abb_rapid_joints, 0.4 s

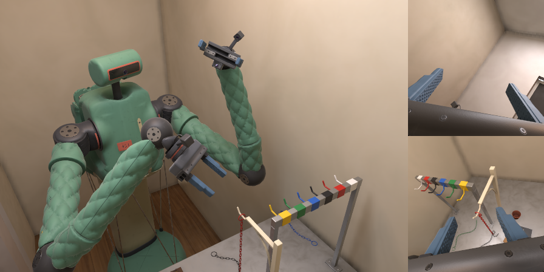R joints 75 26 -39 112 -126 93 42, 809 -34 511, 70 41 -59, 42 -90 -13, 68. L joints 71 10 -3 126 -132 76 42, 631 131 800, 66 -66 35, -75 -54 38, 110. Torso joints 695. Camera 1307 -426 1028, -70 51 -50, 60 80 -4
T_ROB_R: MoveAbsJ [75.0,25.8,-39.4,111.9,-126.3,93.1,42.0], vmax, fine, tool0;
T_ROB_R: g_MoveTo 68.0;
T_ROB_L: MoveAbsJ [71.2,9.9,-2.5,126.4,-132.5,76.1,41.8], vmax, fine, tool0;
T_ROB_L: g_MoveTo 110.0;
Set_torso [694.6];

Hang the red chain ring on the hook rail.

T_ROB_R: MoveAbsJ [79.5,22.0,-45.9,105.8,-125.6,101.9,56.2], vmax, fine, tool0;
T_ROB_R: g_MoveTo 59.0;
T_ROB_L: MoveAbsJ [71.4,9.8,-2.5,126.6,-132.7,76.1,42.1], vmax, fine, tool0;
Set_torso [695.7];
